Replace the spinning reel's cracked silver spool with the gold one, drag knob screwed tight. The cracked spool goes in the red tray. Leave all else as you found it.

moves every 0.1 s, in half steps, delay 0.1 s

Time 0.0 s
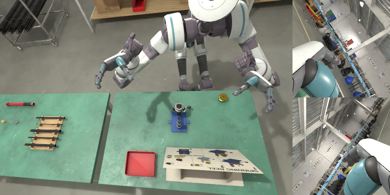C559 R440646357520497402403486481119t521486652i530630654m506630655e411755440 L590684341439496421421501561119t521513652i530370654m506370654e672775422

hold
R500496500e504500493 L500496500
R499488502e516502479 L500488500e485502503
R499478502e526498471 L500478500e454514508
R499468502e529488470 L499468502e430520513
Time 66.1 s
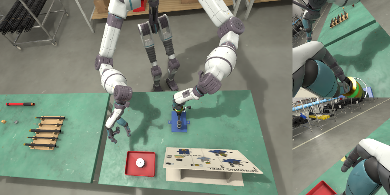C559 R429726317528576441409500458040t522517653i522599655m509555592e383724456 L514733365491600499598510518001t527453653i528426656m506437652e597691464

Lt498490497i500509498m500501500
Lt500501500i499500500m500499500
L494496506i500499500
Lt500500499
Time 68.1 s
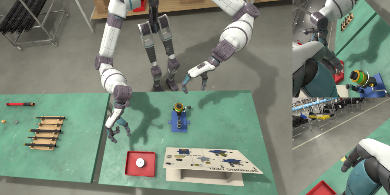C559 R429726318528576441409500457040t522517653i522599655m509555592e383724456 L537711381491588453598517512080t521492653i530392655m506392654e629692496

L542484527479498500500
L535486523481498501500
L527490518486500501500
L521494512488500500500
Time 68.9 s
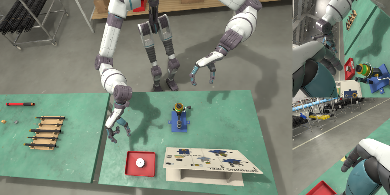C559 R429726318528576441409500458040t522517653i522599655m509555592e383724456 L546707387491579439598519510080t521492653i530392655m506392654e636693511

hold
hold
hold
hold
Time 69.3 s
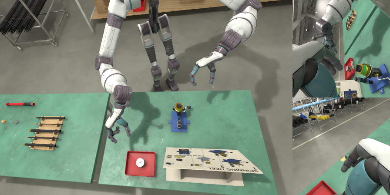C559 R429726318528576441409500458040t522517653i522599655m509555592e383724456 L546707387491579439598519510080t521492653i530392655m506392654e636693511

hold
hold
hold
hold
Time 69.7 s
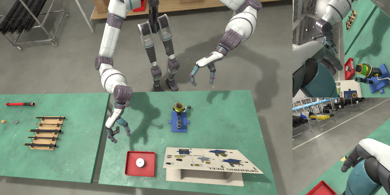C559 R429726317528576441409500458040t522517653i522599655m509555592e383724456 L546707386491579439598519510080t521492653i530392655m506392654e636693511

done
